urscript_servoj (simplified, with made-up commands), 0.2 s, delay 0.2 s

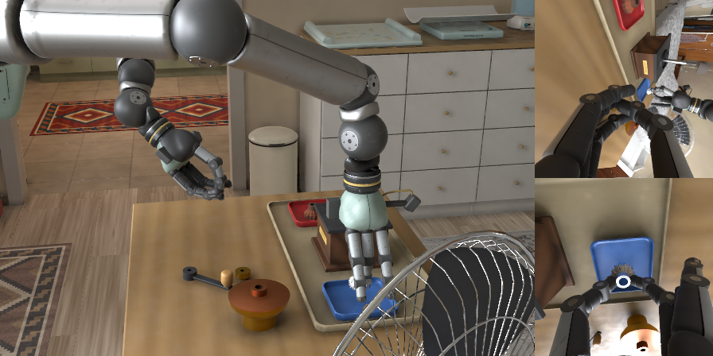R joints 99 50 -127 71 -64 12 -141, 586 -488 66, -1 -4 -100, -28 -96 4, 16, tips 0 -19 144, 23 89 140, 0 15 146, -23 85 143. L joints 86 12 -121 116 -11 -50 -70, 464 -169 118, 51 -61 -61, 39 -47 79, 0, tips 0 -1 138, 23 6 142, 0 -12 149, -23 6 142. Torso joints 826. Base. Camera -12 -1372 663, 40 83 -38, 90 -44 -1
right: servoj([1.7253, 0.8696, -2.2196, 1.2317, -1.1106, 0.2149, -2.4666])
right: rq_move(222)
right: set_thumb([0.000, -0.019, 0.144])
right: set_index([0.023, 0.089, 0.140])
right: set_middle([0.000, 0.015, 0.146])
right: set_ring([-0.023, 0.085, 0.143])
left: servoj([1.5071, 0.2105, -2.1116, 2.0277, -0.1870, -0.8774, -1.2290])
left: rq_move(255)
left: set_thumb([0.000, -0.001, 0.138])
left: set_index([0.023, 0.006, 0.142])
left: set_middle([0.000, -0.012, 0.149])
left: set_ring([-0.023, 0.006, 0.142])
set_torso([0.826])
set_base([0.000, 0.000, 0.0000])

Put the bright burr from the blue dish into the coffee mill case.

right: servoj([1.8614, 0.8297, -2.1785, 1.2845, -1.2670, 0.2479, -2.4178])
right: rq_move(252)
right: set_thumb([0.000, -0.011, 0.142])
right: set_middle([0.000, 0.002, 0.141])
left: set_thumb([0.000, 0.007, 0.141])
left: set_index([0.023, -0.003, 0.146])
left: set_middle([0.000, -0.007, 0.148])
left: set_ring([-0.023, -0.003, 0.146])
set_base([0.000, 0.000, 0.0001])
